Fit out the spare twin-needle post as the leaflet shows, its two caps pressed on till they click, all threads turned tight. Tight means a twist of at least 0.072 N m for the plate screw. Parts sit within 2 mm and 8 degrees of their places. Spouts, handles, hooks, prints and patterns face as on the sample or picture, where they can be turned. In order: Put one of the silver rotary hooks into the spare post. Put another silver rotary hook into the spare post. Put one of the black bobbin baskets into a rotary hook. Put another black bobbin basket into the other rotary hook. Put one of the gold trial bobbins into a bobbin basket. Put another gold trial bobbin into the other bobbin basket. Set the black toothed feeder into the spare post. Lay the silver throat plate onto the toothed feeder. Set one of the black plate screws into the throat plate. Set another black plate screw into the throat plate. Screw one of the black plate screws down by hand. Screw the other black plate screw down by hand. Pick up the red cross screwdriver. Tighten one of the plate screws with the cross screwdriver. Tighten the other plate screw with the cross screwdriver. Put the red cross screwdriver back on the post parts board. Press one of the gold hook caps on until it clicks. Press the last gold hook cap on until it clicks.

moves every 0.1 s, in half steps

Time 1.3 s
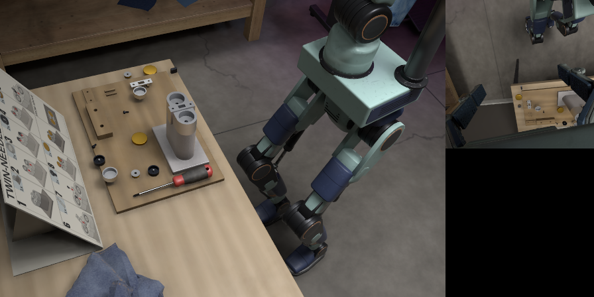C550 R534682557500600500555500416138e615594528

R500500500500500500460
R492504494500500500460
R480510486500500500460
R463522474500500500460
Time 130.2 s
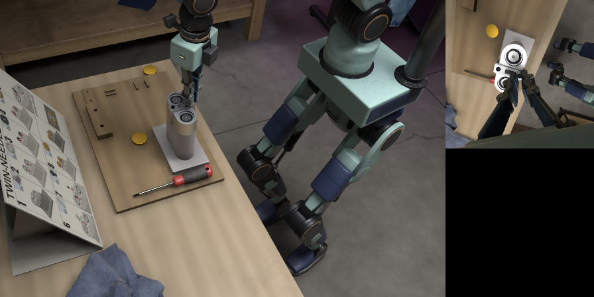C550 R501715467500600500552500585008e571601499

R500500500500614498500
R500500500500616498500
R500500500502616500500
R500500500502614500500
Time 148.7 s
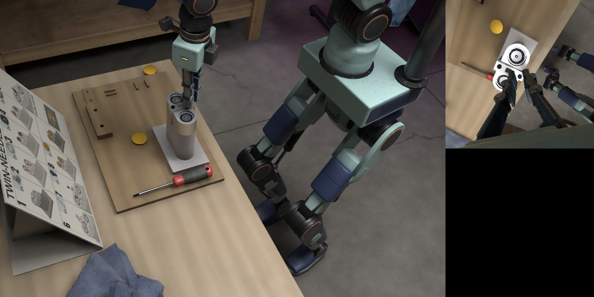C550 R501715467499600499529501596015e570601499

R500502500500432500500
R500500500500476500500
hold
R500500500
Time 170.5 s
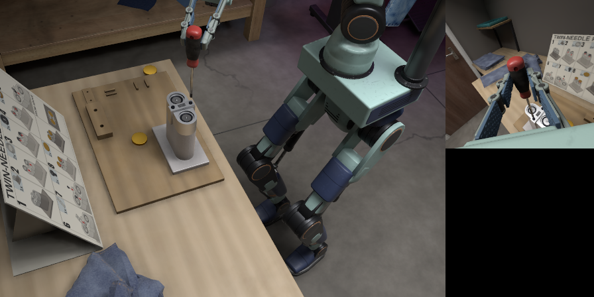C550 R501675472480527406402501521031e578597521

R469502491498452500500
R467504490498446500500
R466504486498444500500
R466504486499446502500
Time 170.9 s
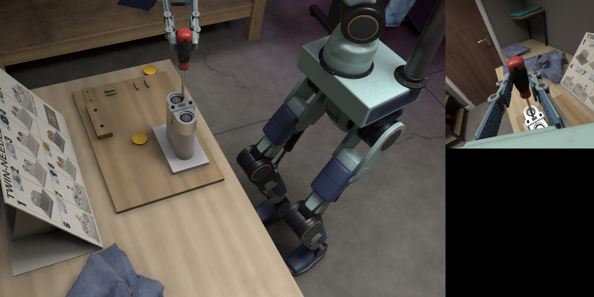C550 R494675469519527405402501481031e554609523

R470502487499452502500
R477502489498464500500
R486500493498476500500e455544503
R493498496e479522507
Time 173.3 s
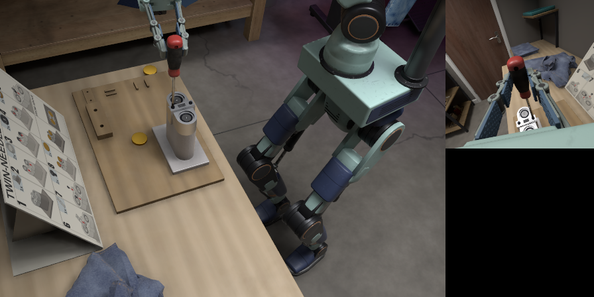C550 R490679467527523406404499472031e546614525

R504510499504536499500
R502510500504538499500
R502510501504538499500
R504510501504538499500
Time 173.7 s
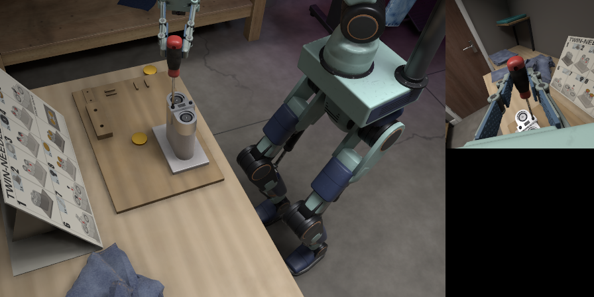C550 R491679467496523403400499504031e559605524

R504510499506538499500
R504510499505538497500
R504510499503536497500
R502510501503524497500
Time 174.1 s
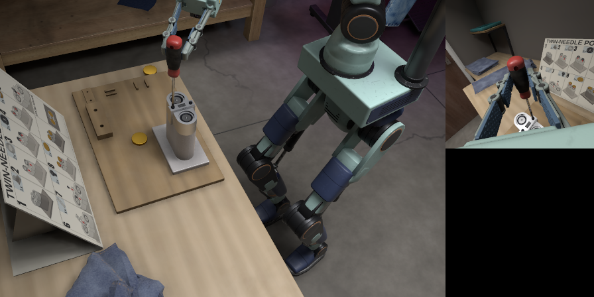C550 R492679467473523407404499527031e572599522

hold
hold
R496502501503494497500
R496492501504488499500
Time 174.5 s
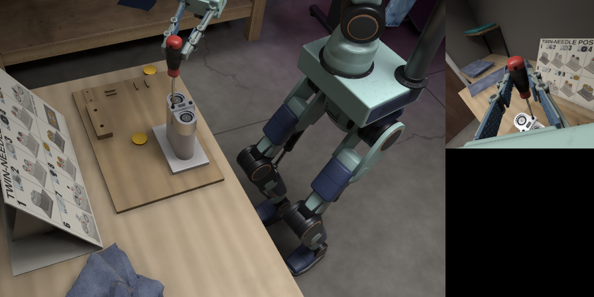C550 R492679467469524408405500532031e574598521

R499482502502490500500
R500474502
R502472500502506501500
R501474496507512502500
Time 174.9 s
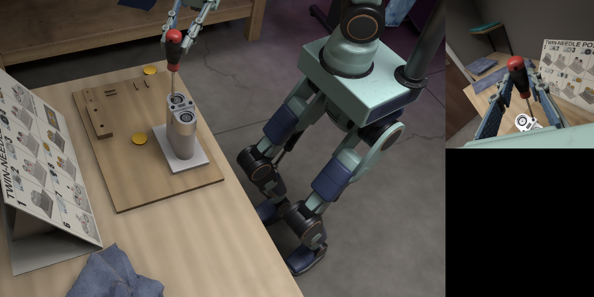C550 R492674467471525408404499530031e576597521

R512484483520504507500
R521498468538490513500
R522520464547480517500
R519540467550476519500
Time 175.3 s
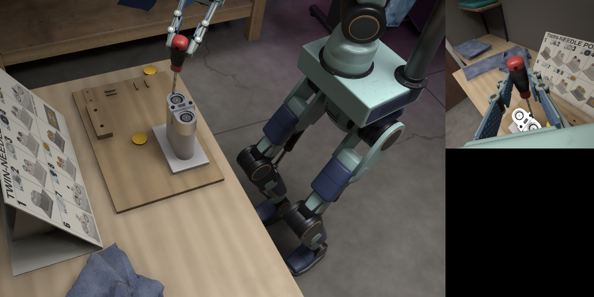C550 R495674462472545415404484523031e588594517

R517550469550472519500
R516550471550470519500
R516548473548466519500
R514548474546464520500
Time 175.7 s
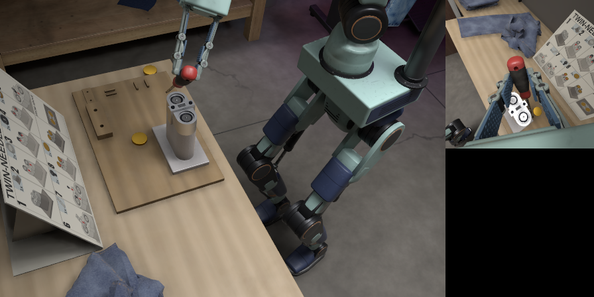C550 R498683456480567429405469497031e589594515

R512550474544460518500
R514550474541458517500
R513552476539458517500
R515552476537456516500
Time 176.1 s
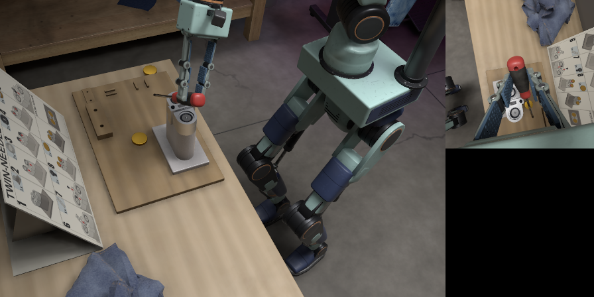C550 R501695450489587452419464453031e583596511

R513552478536454514500
R512554481534452514500
R514556480532450515500
R514556480530450515500
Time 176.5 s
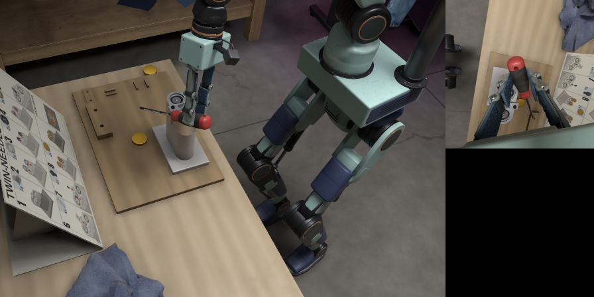C550 R504707445493596473446473420031e575599505

R514558480530450513500
R514560480528448512500
R512562483526448512500
R513566485526446512500
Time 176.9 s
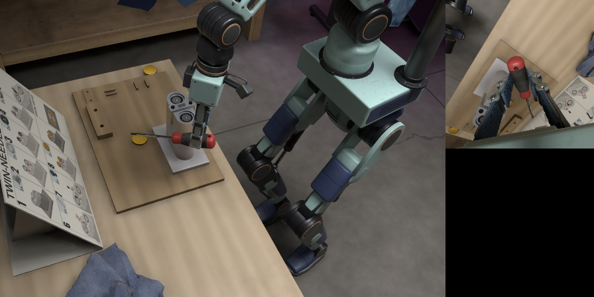C550 R506718441491599489478487403031e569603496

R513570487526446514500
R512574489526446514500
R511578493524448515500
R507578496522450513500
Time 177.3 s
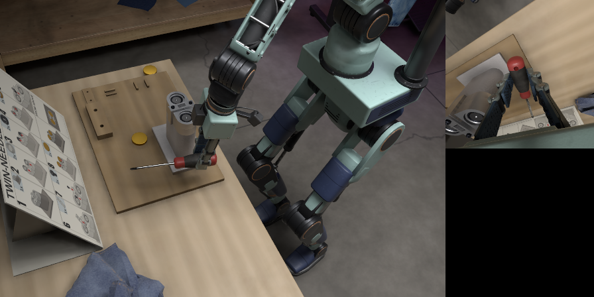C550 R509734438483598503519506402031e564609485

R503570503517462510500e482528459
R498558507510476506500e482524469
R494540508503490503500e487518481
R495526505
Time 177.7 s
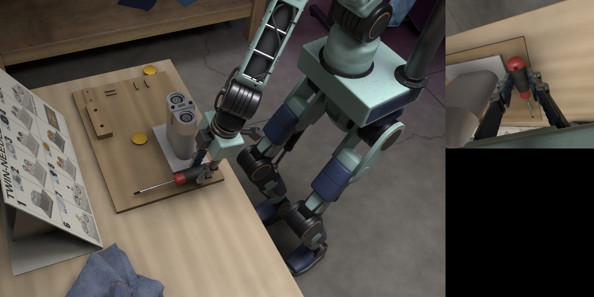C550 R509749439475596509542519411031e561614477

R497512503500500500500
hold
hold
R502498500
hold
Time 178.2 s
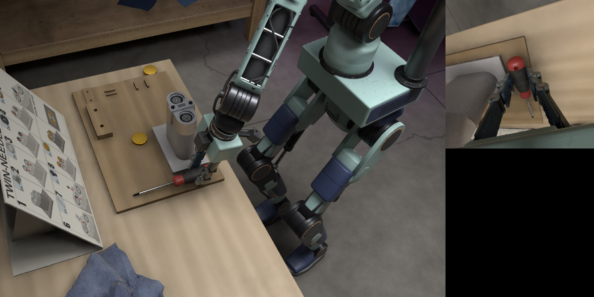C550 R508751439475597509542519411031e560615477

hold
R500500500500500502510
hold
R500500500500500500500
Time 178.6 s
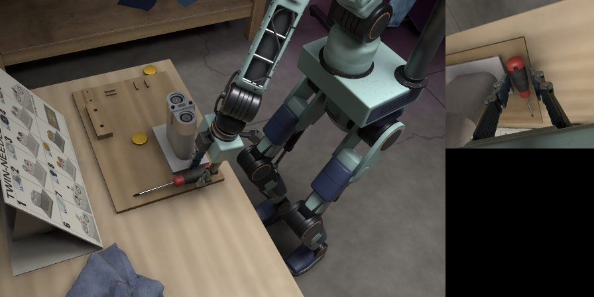C550 R509751439474596509542519411041e561615476

hold
hold
hold
R504484499
